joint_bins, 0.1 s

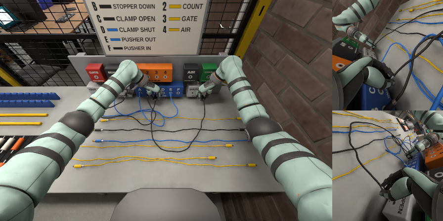R joints 59 23 -7 56 96 -120 -39, 600 -201 68, 8 -15 -99, -5 99 -15, 6, tips 13 30 104, 21 47 106, 5 49 105. L joints 64 21 -31 56 102 -91 -37, 601 59 66, 9 0 -100, 0 100 0, 6, tips 12 -31 105, 21 -48 105, 5 -50 105. Torso joints 252. Base. Head 0 45. Camera 136 0 551, 62 0 -79, 0 -100 0

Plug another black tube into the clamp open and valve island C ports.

131 128 128 122 126 130 124 0 128 128 128 128 128 128 128 128 128 131 126 129 122 128 128 124 0 128 128 128 128 128 128 128 128 128 128 128 128 128 128 128
